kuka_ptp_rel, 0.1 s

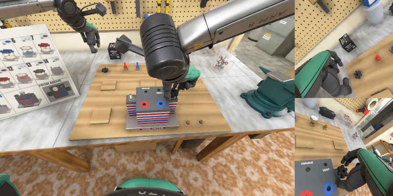R joints 138 23 -113 128 -91 92 -50, 374 -63 140, 6 -6 -100, 83 -55 8, 45, tips 15 17 124, 23 77 125, 7 77 125, -10 40 66, -22 39 60. L joints 116 50 -107 85 78 -63 46, 625 270 149, 0 1 -100, -99 -12 0, 21, tips 17 -22 106, 17 -72 107, 7 -43 74, -10 -40 66, -21 -39 59. Torso joints 292. Base. Head 3 44. Camera 114 5 395, 66 4 -75, 5 -100 0

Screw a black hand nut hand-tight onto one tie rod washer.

R: PTP_REL {A1 -0.23, A2 5.61, A3 -0.37, A4 3.14, A5 -4.53, A6 -5.79, A7 -10.45}
R: GRIP(40.0)
R: SET_thumb({thumb_x 0.0, thumb_y 4.5, thumb_z 0.2})
R: SET_index({index_x 0.0, index_y -3.5, index_z 0.0})
R: SET_middle({middle_x 0.0, middle_y -4.7, middle_z 0.0})
L: PTP_REL {A1 0.03, A2 0.13, A3 0.00, A4 0.11, A5 -0.01, A6 0.01, A7 -0.02}
L: GRIP(21.0)
